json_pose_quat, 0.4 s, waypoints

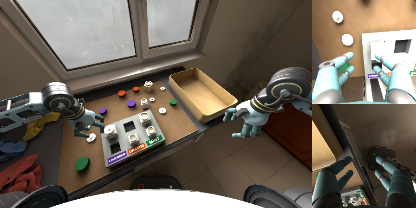R 323 -322 194, 0 0 -100, -100 -9 0, 53, tips 19 -35 131, 19 34 131, -19 34 131, -19 -34 131. L 337 281 137, 1 -1 -100, 34 -94 1, 46, tips 19 31 131, 19 -31 131, -19 -31 131, -19 31 131. Base. Head 0 51. Camera 128 -1 582, 63 0 -78, 0 -100 0
{"right": {"position": [0.323, -0.322, 0.194], "rotation": [0.001, -0.739, 0.674, 0.001], "gripper": 0.053, "thumb": [0.019, -0.035, 0.131], "index": [0.019, 0.034, 0.131], "middle": [-0.019, 0.034, 0.131], "ring": [-0.019, -0.034, 0.131]}, "left": {"position": [0.337, 0.281, 0.137], "rotation": [0.005, 0.985, 0.174, 0.002], "gripper": 0.046, "thumb": [0.019, 0.031, 0.131], "index": [0.019, -0.031, 0.131], "middle": [-0.019, -0.031, 0.131], "ring": [-0.019, 0.031, 0.131]}, "base": [0.000, 0.000, 0.000], "head": [-0.003, 0.888]}

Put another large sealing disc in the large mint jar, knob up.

{"right": {"position": [0.324, -0.322, 0.193], "rotation": [0.001, -0.739, 0.674, 0.000], "index": [0.019, 0.035, 0.131], "middle": [-0.019, 0.035, 0.131], "ring": [-0.019, -0.035, 0.131]}, "left": {"position": [0.329, 0.351, 0.049], "rotation": [0.001, 0.993, 0.122, 0.000], "thumb": [0.019, 0.031, 0.132], "index": [0.019, -0.031, 0.132]}}
